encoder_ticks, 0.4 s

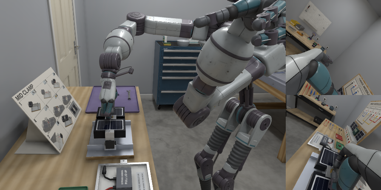R joints 112 33 -111 94 98 -35 -5, 737 7 134, 0 0 -100, 47 88 0, 5, tips 24 40 133, 26 77 135, 9 55 92. L joints 71 -4 30 130 -28 -89 57, 636 527 578, 97 7 -24, 7 -100 -1, 119, tips 21 14 152, 30 -130 154, 6 -130 154. Torso joints 528. Base. Camera 941 859 612, -36 -85 -39, -93 38 3
3317,2428,785,3113,3158,1649,1990,5,24,40,133,26,77,135,9,55,92,2855,2007,2388,3527,1726,1036,2702,119,21,14,152,30,-130,154,6,-130,154,528,0,0,2048

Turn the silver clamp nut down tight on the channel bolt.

3133,2400,1061,2979,3287,1363,1489,5,24,40,133,26,77,135,9,54,92,2855,2007,2389,3526,1727,1037,2702,119,21,13,152,30,-130,154,6,-130,154,528,0,0,2048
